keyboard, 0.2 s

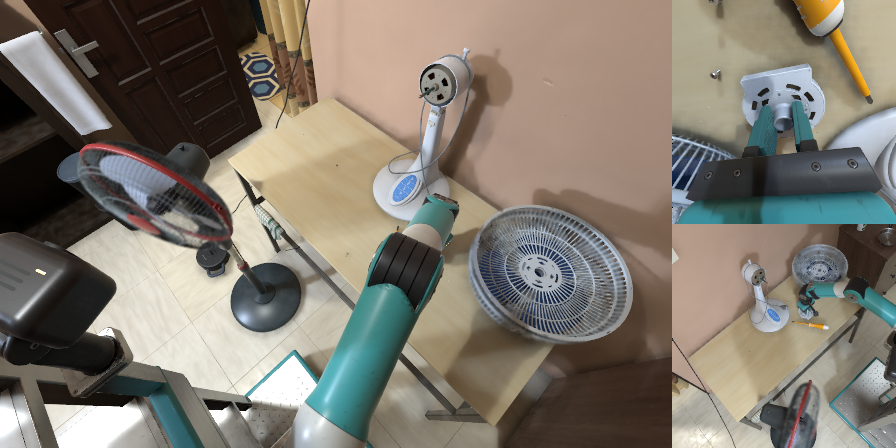R 199 814 400, 0 100 0, -67 0 74, 22. Camera 1589, -5 86 51, 100 6 0

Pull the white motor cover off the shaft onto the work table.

> f3 z20
